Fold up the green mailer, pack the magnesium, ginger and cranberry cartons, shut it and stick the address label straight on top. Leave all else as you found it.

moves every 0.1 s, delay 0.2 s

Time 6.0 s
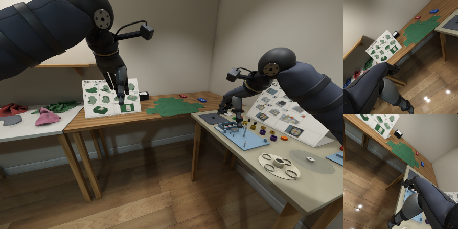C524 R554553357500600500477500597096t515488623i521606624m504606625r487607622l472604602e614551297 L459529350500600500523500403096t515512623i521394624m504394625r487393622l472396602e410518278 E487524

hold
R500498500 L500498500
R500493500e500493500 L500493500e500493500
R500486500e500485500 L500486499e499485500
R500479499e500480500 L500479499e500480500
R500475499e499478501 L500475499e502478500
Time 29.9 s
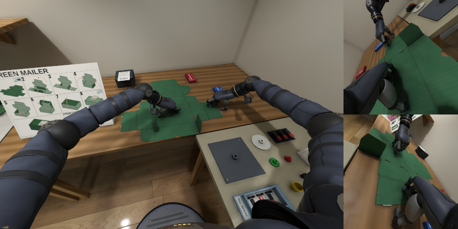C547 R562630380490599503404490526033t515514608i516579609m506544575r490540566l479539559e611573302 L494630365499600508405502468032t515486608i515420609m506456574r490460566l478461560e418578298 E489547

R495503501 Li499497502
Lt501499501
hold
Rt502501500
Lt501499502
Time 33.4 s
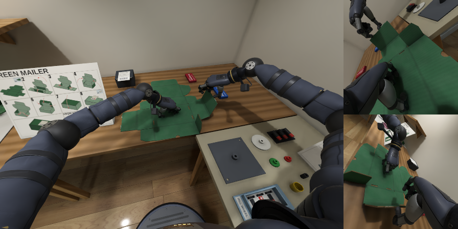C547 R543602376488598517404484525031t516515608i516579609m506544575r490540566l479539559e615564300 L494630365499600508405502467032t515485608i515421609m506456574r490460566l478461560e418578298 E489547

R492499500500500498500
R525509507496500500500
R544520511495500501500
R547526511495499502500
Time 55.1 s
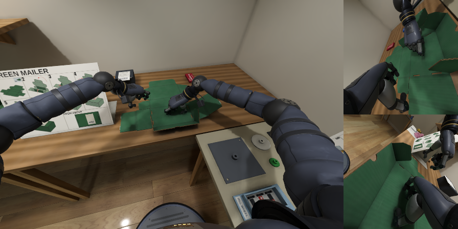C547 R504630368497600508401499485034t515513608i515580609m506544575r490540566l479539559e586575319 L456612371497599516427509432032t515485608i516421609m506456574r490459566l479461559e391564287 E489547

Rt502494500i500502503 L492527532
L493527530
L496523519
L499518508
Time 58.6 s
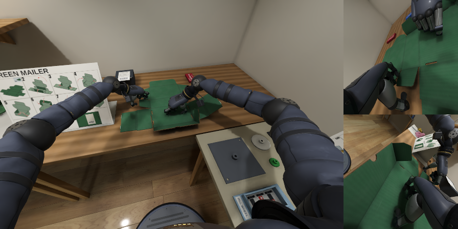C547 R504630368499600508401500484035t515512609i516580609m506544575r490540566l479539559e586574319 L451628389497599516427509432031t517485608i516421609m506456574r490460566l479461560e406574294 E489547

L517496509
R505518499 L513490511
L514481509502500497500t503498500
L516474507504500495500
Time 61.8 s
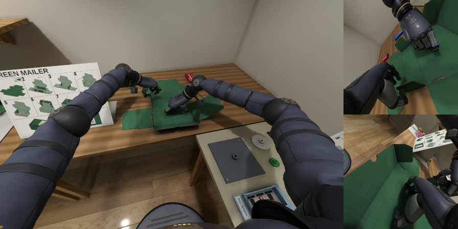C547 R504630368499600509401501485039t516508609i515579609m506544575r490540566l479539559e586574319 L469618395501598522407509465012t517474607i518437608m506456574r490460566l479461560e429569303 E489547

L497503502t500496500i500505500
L497502502t500496500i500505500
L497502502500499501500t500496500i501505500
Ri500503502 L498502502499500505500t500496500i501504500
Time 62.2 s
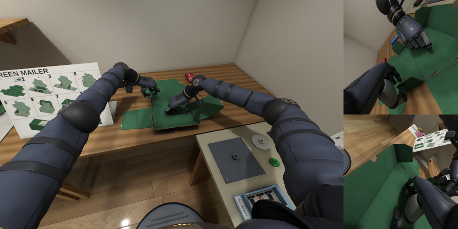C547 R504630368499600509401500485039t516508609i515580609m506544575r490540566l479539559e586574319 L468617395504597522403509476004t518469607i518444608m506456574r490460566l479461560e435566305 E489547

L499503502497500508500t500496499
L502502502498500506500t500496499
L501501502t500497497i500505497
L500499498501500501500t502488492i503513490m500500497r500500498l500500498
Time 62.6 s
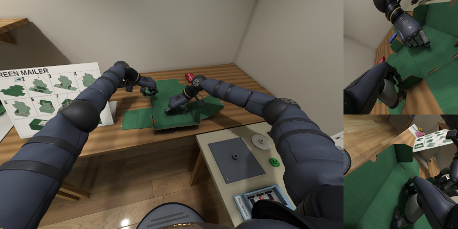C547 R504630368499600509401500485039t516507609i516579609m506544575r490540566l479539559e586574319 L467617395498598521403503476000t518464607i520448608m506456574r490460566l479461560e438564305 E489547

L502496493502500501500t503480486i505520483r500500497e457507494
L502495488503500501500t503478485i505521482m500500497r500500497l501500497
L504495481504500501500t503477485i505522482m500500497r500500497
L506497476505500501500m500500497r500500497l501499498
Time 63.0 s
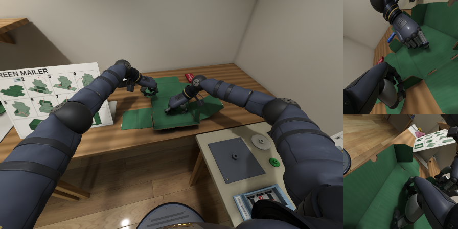C547 R504630368499600508401500485039t516507609i516579609m506544575r490540566l479539559e586574319 L467616393494597523403500476000t518463606i519449608m506456572r490460564l478461558e429566304 E489547

Ri499502501 L507500474504500501500t503478484i505522481m500500497r500500497l501500498
L508505474504500501500i506522479m500500497r500500497l500500498
Ri498502501 L508510475504500501500
L507515476504500501500m500500497r500499497l500500498
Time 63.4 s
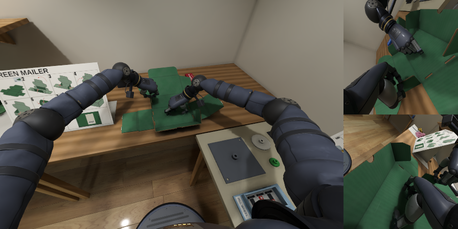C547 R504630368499600508401501484040t517507609i516580609m506544575r490540566l479539559e586574319 L469613384492595531403500476000t517462607i519449609m507456568r490460561l479460555e411567298 E489547

Rt501498500 L506520478503501502500
L505523482503501502500e487505491
L504523487502500501500i505521481m500499498r499499499l500499499
L503522492501500501500
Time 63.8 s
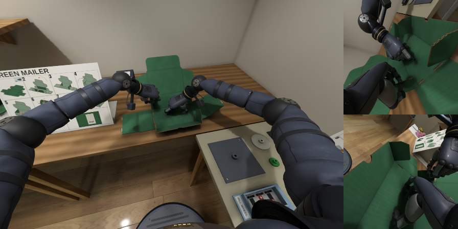C547 R504630368500600509401501484040t517507609i515580609m506544575r490540566l479539559e586574320 L472614374491592538403500475000t517463606i519449608m507456565r491460558l479460553e401569294 E489547

Rt500498500 L501521497
L499520501r500498499l500499499
L498520504
L497519505
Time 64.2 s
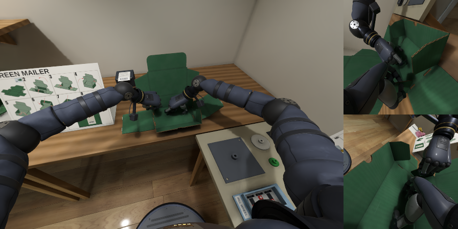C547 R504630368500600509401501485040t517507609i515580609m506544575r490540566l479539559e586574320 L474619369490590542403500475000t518463606i519450608m507455562r490459557l478459552e398571291 E489547

L497517506
Ri499501502 L496516507498500500500
Rt502498500
Ri499500501
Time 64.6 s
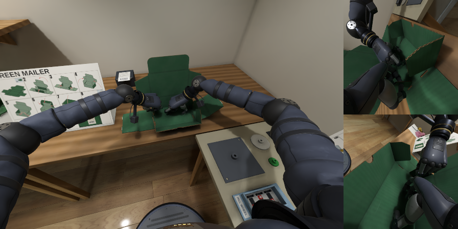C547 R504630368499600509401501485040t516507609i515580609m506544575r490540566l479539559e586575320 L474621368490590542403500476000t518464606i520450607m507454561r490457556l478458551e398572292 E489547

R503517502t502504499i500498500
R504498502498501500500t501511498i501495499
R505473502t501512498e510484499
R508450501504501502500i501496499e518476497
R514444495510500502500t500505499i501496499e528475490
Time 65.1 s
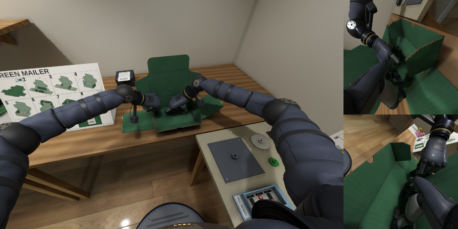C547 R505630367500600508401501485035t517511608i516578609m506544575r490540566l479539559e586574319 L474621368489590543403500476000t518464606i520450607m507454561r490457556l478458551e398572291 E489547

R521455490517499503500t499502499m500500499e537481481
R526469487523498504500t500511497i501488496m500500497r500501498l500500498e547487469
R535482481520498503500t500501500i500499500m500499500r500501500l501500500
R543493475513498502500t501506499i501494498m500500499r500500499l500500499
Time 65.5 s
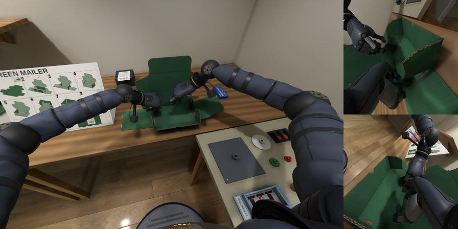C547 R511608365497597522401500485023t516520606i517573607m506544575r490540566l479539559e598564314 L473622369490590542403500476000t518464606i520450607m507454560r490457556l478458551e398571290 E489547

R539508478506499501500t500496502i499505502m500500501r500500501l500500501
R529520486t500497501m500500501
R515525498
R503525509
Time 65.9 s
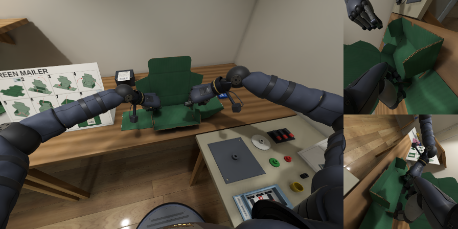C547 R527604356492590544401500483015t517526606i517567606m506544573r490540565l479539559e618562297 L473622369489590542403500475000t518464607i520450608m507454560r490457556l478458551e398572290 E489547

R498517510
R498508505
hold
hold
